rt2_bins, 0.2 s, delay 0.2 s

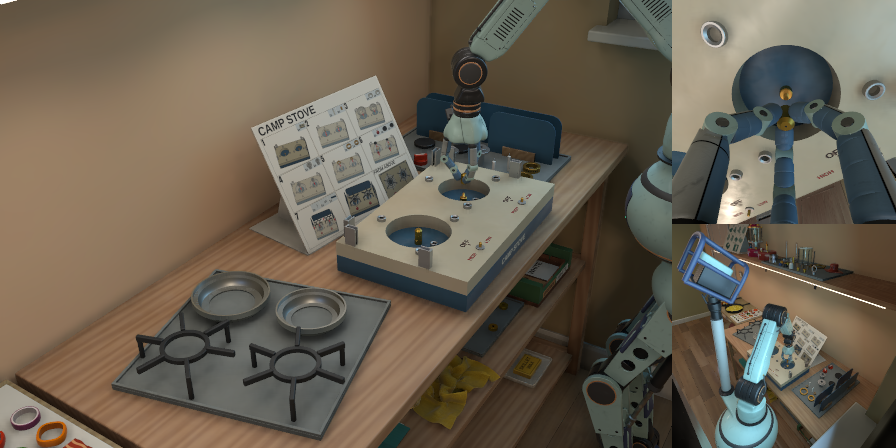R 416 227 932, 0 0 -100, -94 -34 0, 10, tips 0 -11 146, 11 7 146, -13 8 146. Base. Camera -267 1684 1714, 51 -71 -49, -82 -56 -4

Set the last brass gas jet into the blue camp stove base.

0 128 128 120 128 128 128 255 128 128 128 128 128 128 128 128 128 128 128 128
